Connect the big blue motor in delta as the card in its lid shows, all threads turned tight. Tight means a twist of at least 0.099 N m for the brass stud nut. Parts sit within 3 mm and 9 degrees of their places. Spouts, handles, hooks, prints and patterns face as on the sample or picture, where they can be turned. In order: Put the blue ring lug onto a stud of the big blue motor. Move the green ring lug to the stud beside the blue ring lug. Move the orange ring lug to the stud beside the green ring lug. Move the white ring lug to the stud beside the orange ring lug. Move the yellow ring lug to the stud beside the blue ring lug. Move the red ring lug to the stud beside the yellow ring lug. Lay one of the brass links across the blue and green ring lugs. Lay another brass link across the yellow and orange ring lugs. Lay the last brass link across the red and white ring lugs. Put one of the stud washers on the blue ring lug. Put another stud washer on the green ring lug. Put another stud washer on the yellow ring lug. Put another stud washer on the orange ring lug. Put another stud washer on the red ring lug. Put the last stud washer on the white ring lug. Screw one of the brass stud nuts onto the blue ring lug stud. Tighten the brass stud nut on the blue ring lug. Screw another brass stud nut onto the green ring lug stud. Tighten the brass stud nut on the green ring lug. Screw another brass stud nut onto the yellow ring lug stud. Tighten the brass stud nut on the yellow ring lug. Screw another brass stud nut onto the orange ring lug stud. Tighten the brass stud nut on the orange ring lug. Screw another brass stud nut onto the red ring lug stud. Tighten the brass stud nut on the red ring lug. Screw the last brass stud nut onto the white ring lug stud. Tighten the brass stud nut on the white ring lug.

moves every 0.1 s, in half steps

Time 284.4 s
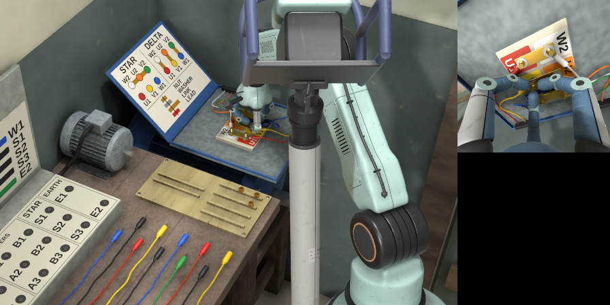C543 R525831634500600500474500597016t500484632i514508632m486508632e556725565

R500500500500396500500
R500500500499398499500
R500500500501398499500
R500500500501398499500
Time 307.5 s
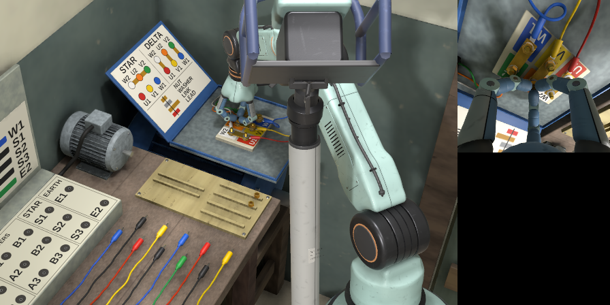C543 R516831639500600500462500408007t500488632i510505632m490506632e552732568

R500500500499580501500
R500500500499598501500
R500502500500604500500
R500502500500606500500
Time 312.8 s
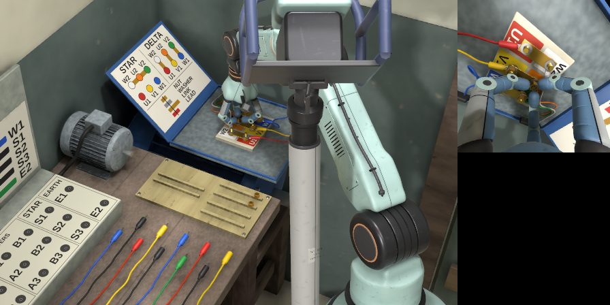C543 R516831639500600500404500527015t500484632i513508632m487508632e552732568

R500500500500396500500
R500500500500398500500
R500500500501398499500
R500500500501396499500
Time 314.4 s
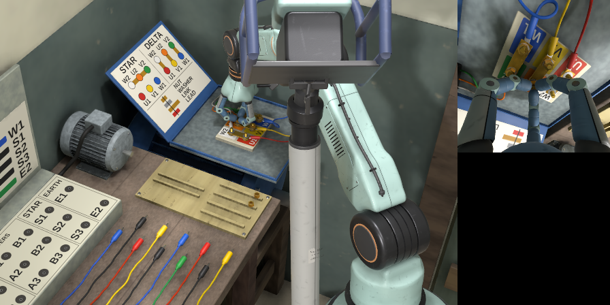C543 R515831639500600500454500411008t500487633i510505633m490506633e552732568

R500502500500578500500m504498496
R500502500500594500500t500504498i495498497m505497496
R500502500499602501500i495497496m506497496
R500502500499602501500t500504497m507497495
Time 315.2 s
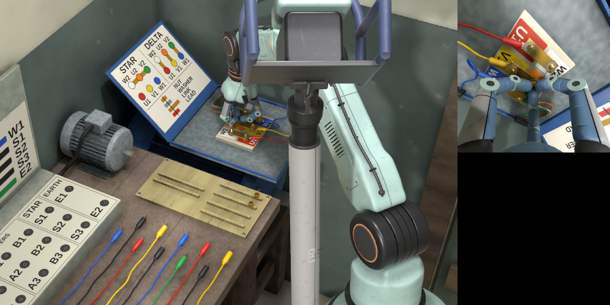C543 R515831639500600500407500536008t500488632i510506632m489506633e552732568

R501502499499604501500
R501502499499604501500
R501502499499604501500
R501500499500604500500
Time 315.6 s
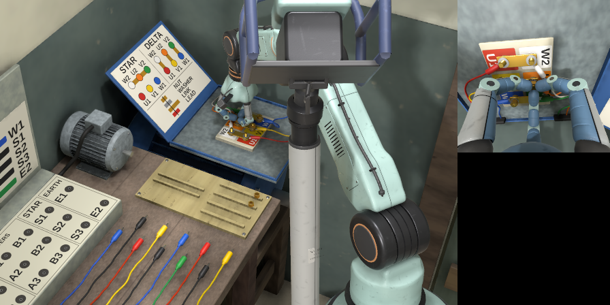C543 R515831639500600500460500592008t500488632i510506632m490506633e552732568

R501500499500604500500
R500502500499602501500
R500502500499602501500
R501500499500604500500
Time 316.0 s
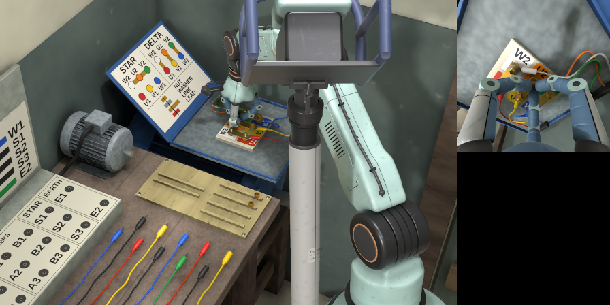C543 R515831639500600500537500593008t500488632i510506632m490506632e552732568

R501500499500604500500
R501502499499602501500
R501502499499602501500
R501502499500604500500
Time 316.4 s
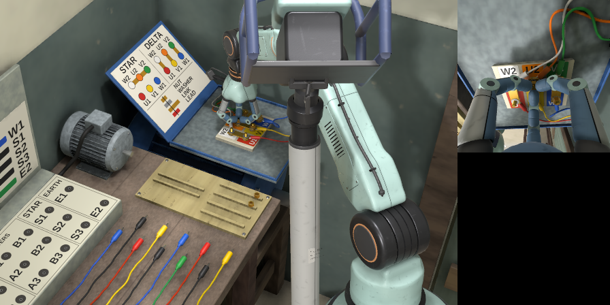C543 R516831639500600500592500539008t500488632i510506632m490506632e552732569

R501502499500602500500
R501500499500604500500
R501500499499604501500
R499502499499598501500i494495495m507497495
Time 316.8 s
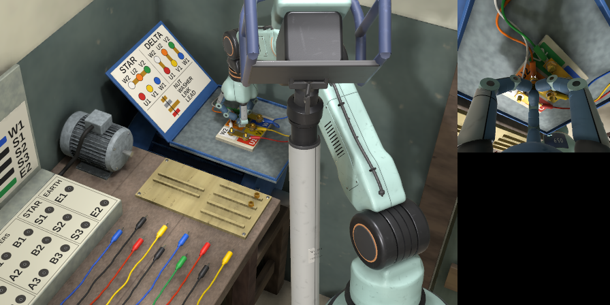C543 R516831639500600500592500462008t500488632i510506632m490506632e552732568

R499502499500584500500
R500500500500566500500
R500500500500538500500
Ri495496496m506498496
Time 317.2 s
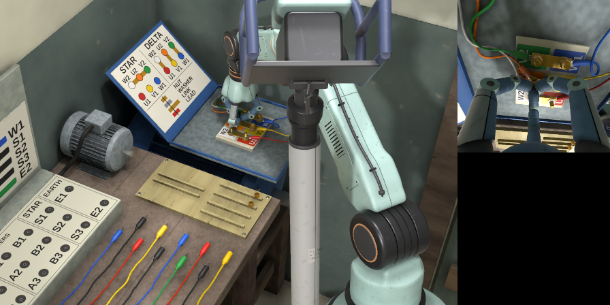C543 R516831639500600500564500423008t500488632i510506632m490506632e552732568

Rt500504498i496496497m505499497
hold
Rt500503498i497497498m504499498
R500502500500496500500t500501499i499499499m501499499
R500502500500488500500t500499500i501501500m499500500
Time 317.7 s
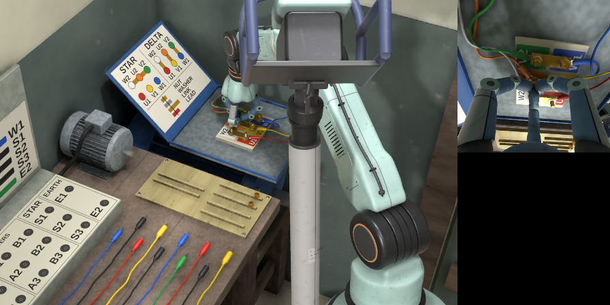C543 R516831639500600500564500423008t500488632i510506632m490506632e552732568

R500502500500470500500t500496500i503502500m497502500
R500500500500448500500
R500500500500422500500m497502500
R500500500501406499500
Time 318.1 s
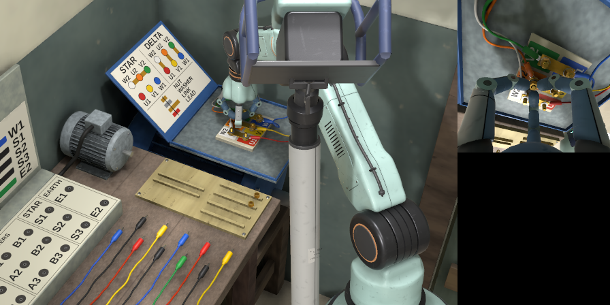C543 R516831639500600500588500453014t500484632i513508632m487508632e552732568

R500500500501398499500i501500500
R500498500500396500500
R500500500500398500500
R500500500500396500500
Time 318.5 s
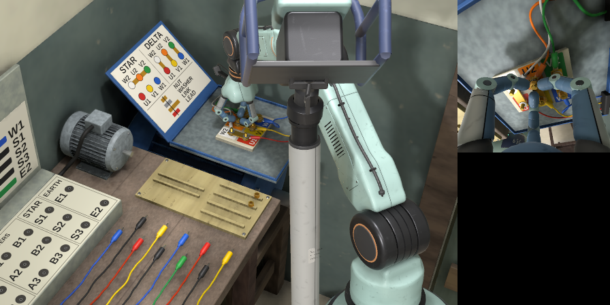C543 R516831639500600500596500529016t500484632i513508632m486508632e552732568

R500500500501396499500
R500500500501396499500
R500500500500396500500
R500500500500396500500
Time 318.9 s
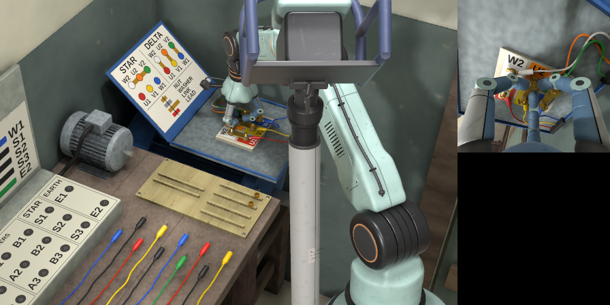C543 R515831639500600500546500589016t500484632i514508632m486508632e552732568

R500500500501398499500
R500500500501398499500
R500500500500396500500
R500500500500396500500
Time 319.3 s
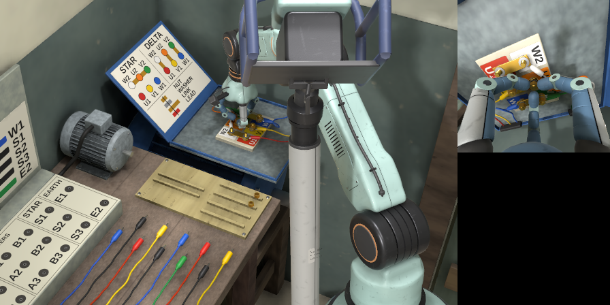C543 R516831639500600500469500595016t500484632i514508632m486508632e552732568

R500500500501398499500
R500500500501398499500
R500500500500396497500
R500500500499396499500
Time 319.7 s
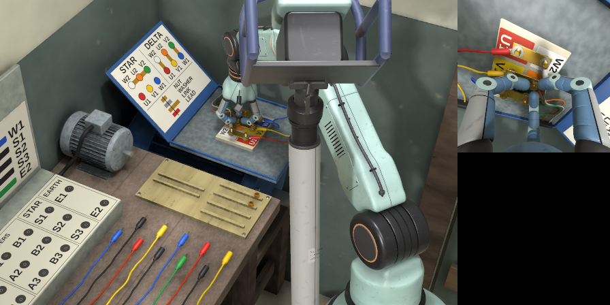C543 R516831639500600500411500546016t500484632i514508632m486508632e552732568

R500500500500396500500
R500500500500396500500
R500500500501396499500
R500502500501398499500
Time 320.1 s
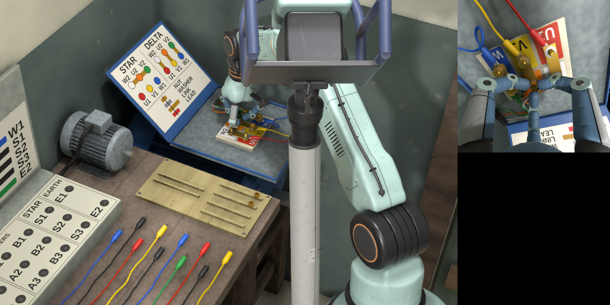C543 R516831639500600500405500469016t500484632i514508632m486508632e552732568

R500500500500398500500
R500500500500400500500
R500500500501416499500
R500500500501434499500
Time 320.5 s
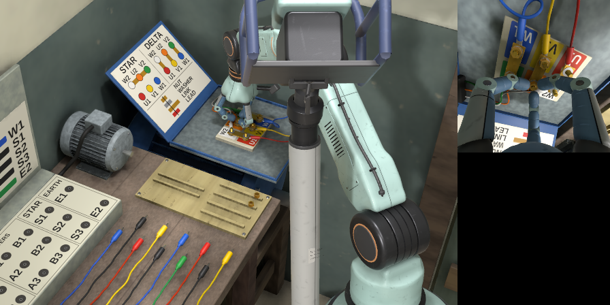C543 R516831639500600500449500414016t500484632i514508632m486508632e552732568

R500500500500462500500
hold
hold
hold
Rt500505500i496498500m504497500
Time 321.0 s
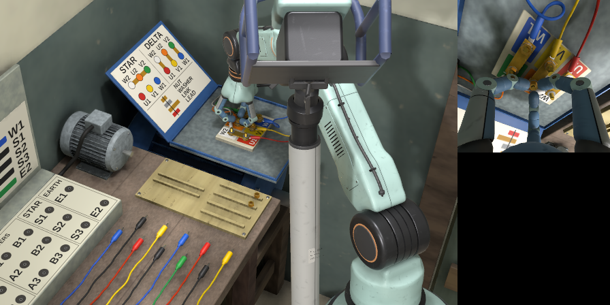C543 R516831639500600500465500406016t500484632i514508632m486508632e552732568

R500500500500502500500
R500500500500506500500t500505500i496498500m504498500
R500500500500512500500t500499500i496498500m504498500
R499500499500530500500t500500499i499499499m501499499
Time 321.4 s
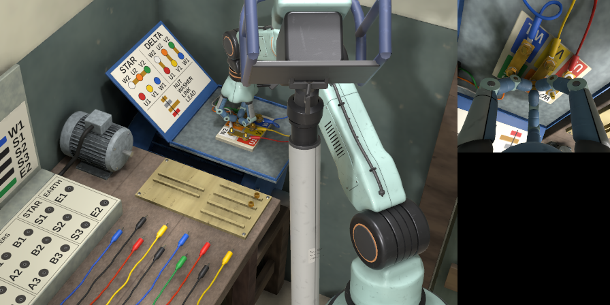C543 R516831639500600500460500408008t500488633i510506633m489506633e552732568

R500502500500554500500t500503498i496498497m504497497
R500502500500578500500i495498496m504498496
R500502500499594501500t500504498m505497496
R500502500499602501500t500504497i495496496m506497495
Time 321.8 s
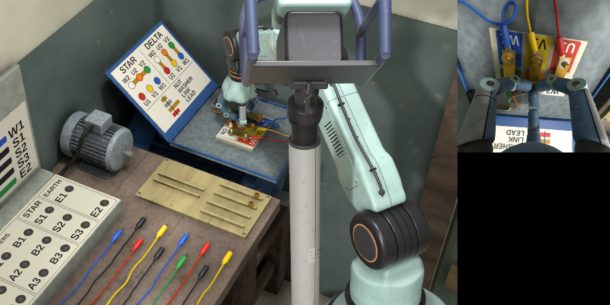C543 R516831639500600500418500443008t500488632i510506632m489506633e552732568

R500500500500602500500t500505497i494496496m507497495
R500500500500604500500i494496495
R500500500499604501500
R500500500499604501500
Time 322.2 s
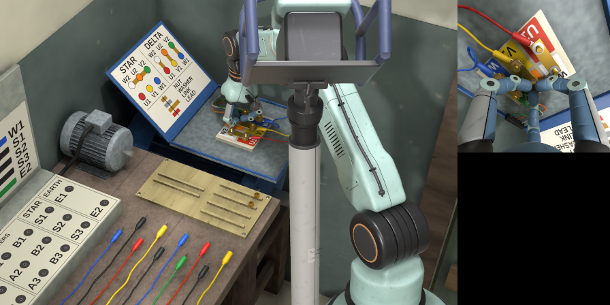C543 R515831639500600500402500518008t500488632i509506632m489506632e552732568

R500500500500602500500
R500500500500602500500
R501500499499604501500
R501500499499604501500
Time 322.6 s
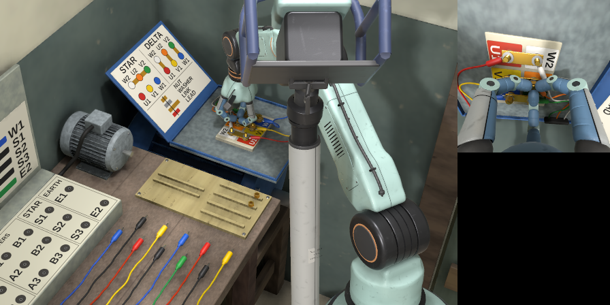C543 R515831639500600500443500582008t500488632i510506632m489506632e552732568

R501500499500604500500
R500500500500602500500
R500500500499602501500
R501500499500604503500
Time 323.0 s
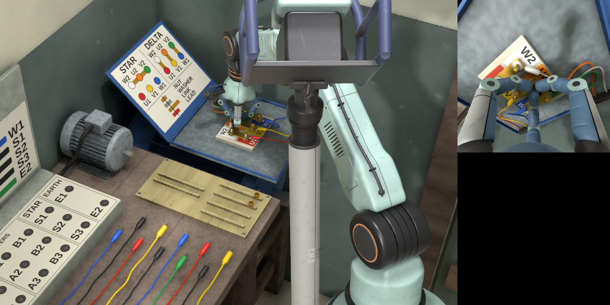C543 R515831639500600500518500598008t500489632i510506632m489506632e551732569

R501500499500604500500i494494495m508496495
R501500499500602500500
R500502500500604500500
R500502500499604501500
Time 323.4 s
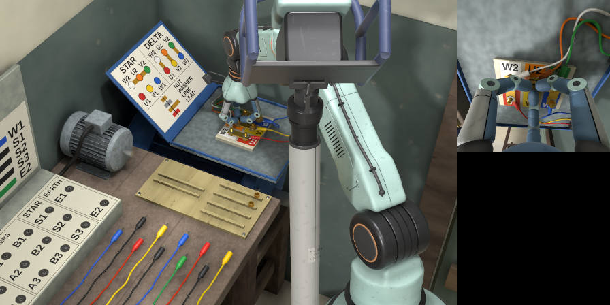C543 R516831639500600500583500556007t500488632i510506633m490506632e552732568

R500502500499602501500
R500502500500602500500
R500502500500604500500
R500502500500604500500
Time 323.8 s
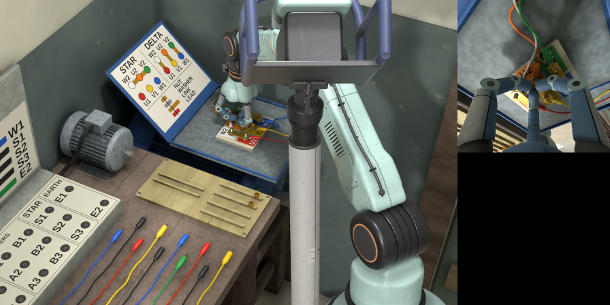C543 R516831639500600500598500482007t500488632i510506633m490506632e552732568

R500502500500600500500
R500502500500584500500t500505496m507498495
R500502500499564501500
R500500500499536501500
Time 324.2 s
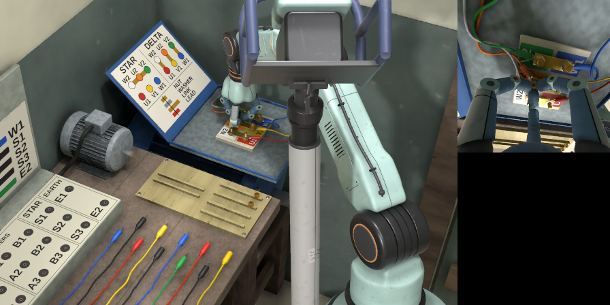C543 R516831639500600500567500426008t500488632i510506632m490506632e552732568

R500500500500512500500
hold
hold
R500500500500496500500t500504498i495496497m505498497
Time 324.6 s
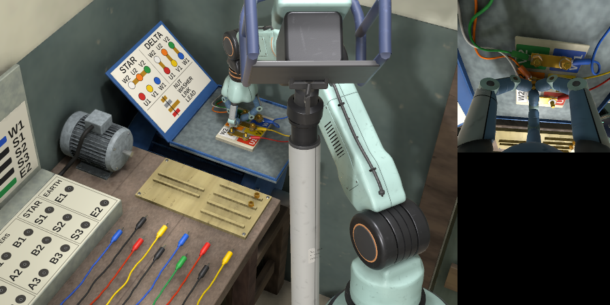C543 R516831639500600500563500423007t500488632i510506632m490506632e552732568

R500500500500488500500t500501499i498499499m502499499
R500500500500468500500t500499500i501500500m499501500
R500502500500446500500t500497500i503502500m497502500
R500502500500422500500t500496500
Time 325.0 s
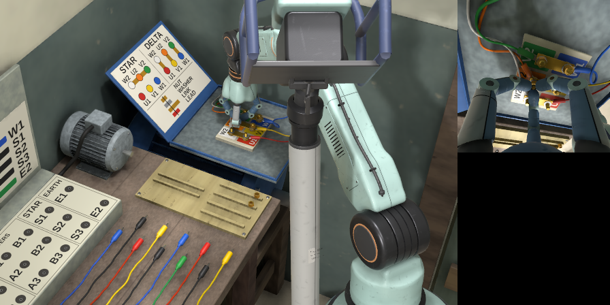C543 R516831639500600500580500440010t500487632i511506632m489506632e552732569

R500500500501406499500t500498500
R500498500501400499500t500499500i502501500m498501500
R500500500500396500500
R500500500500396500500
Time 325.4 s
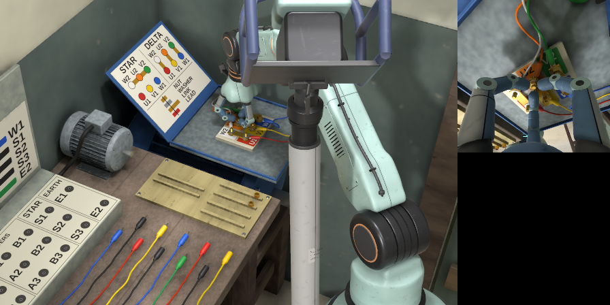C543 R516831639500600500599500511015t500485632i514508632m486508632e552732568

R500500500500398500500
R500500500500396500500
R500500500501396499500
R500500500501396499500
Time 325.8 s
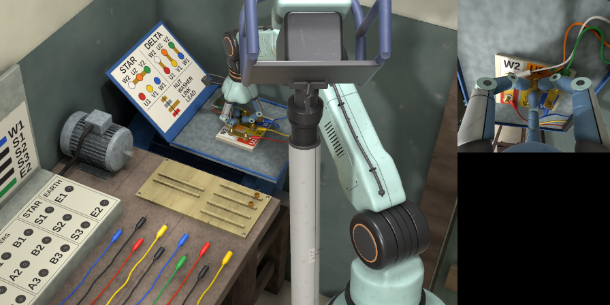C543 R516831639500600500562500578016t500485632i514508633m486508632e551732568

R500500500500398500500
R500500500500398500500
R500500500500398500500
R500500500500394500500
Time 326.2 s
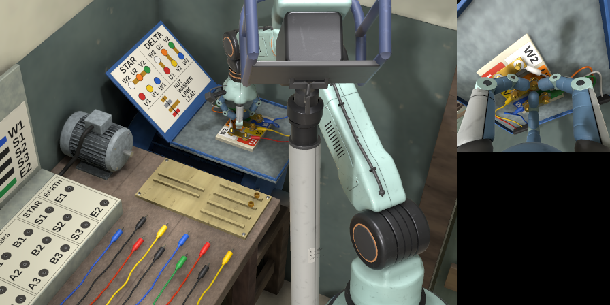C543 R515831639500600500490500599016t500485632i514508633m486508632e552732568

R500500500501394499500
R500500500501396499500
R500500500501396499500
R500500500500396500500
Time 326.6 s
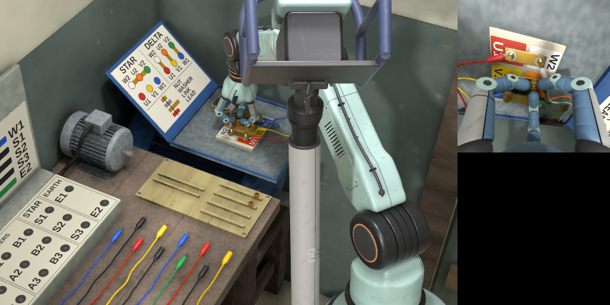C543 R516831639500600500421500562016t500485632i514508633m486508632e552732568

R500500500500396500500
R500500500501396499500
R500500500501398499500
R500500500501396499500
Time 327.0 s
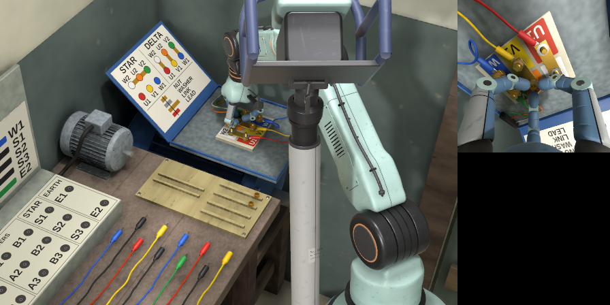C543 R516831639500600500401500488016t500485632i514508632m486508632e552732568

R500502500501396499500
R500500500500396500500
R500500500500400500500
R500500500501416499500
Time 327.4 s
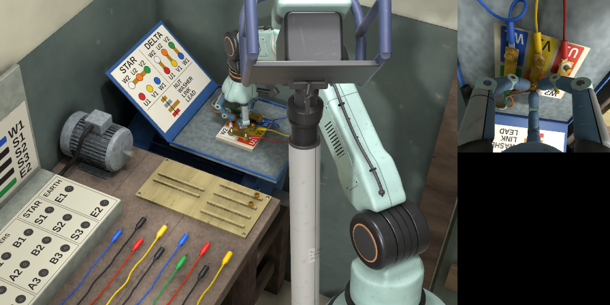C543 R516831639500600500438500422016t500485632i514508632m486508632e552732568

R500500500501434499500
R500500500500464500500
R500500500500488500500
hold
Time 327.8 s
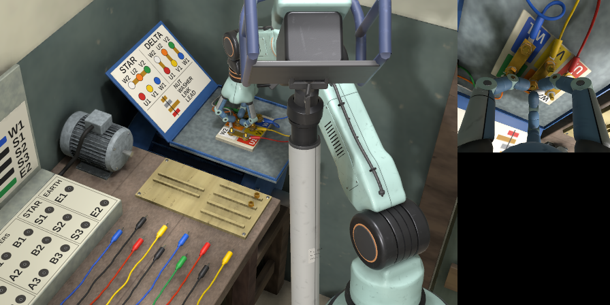C543 R516831639500600500465500406016t500485632i514508632m486508632e552732568

hold
R500500500500502500500t500505500i496498500m504498500
R500500500500504500500
R500500500500506500500t500505500i496497500m504498500
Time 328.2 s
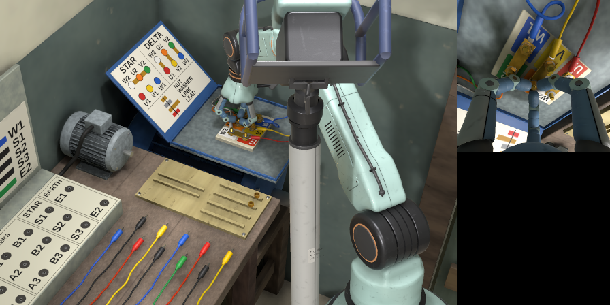C543 R516831639500600500464500407010t500487633i512507633m489507632e552732568

R500500500500512500500t500499500i496497500m504498500
R500502500500532500500i496497500m500499500
R500502500500556500500t500504497i495498496m505497496
R500502500499582501500t500511493i487493489m513493489
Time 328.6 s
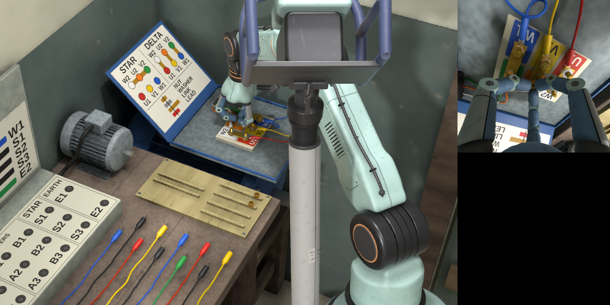C543 R516831639500600500442500418008t500487633i510505633m489506633e552732568

R500502500499598501500t500517488i481489481m520489481
R500502500499606501500t500517487i480488479m522488479
R500502500500608500500
R500500500500608500500
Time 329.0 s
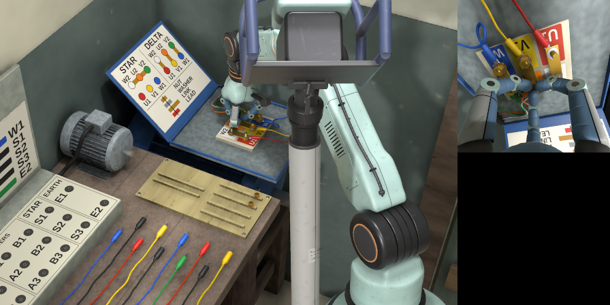C543 R516831639500600500402500482007t500489632i509506633m489506633e552732568

R500500500499610501500m522488479
R500500500499610501500i480487479
R500500500499608501500
R500500500499610501500
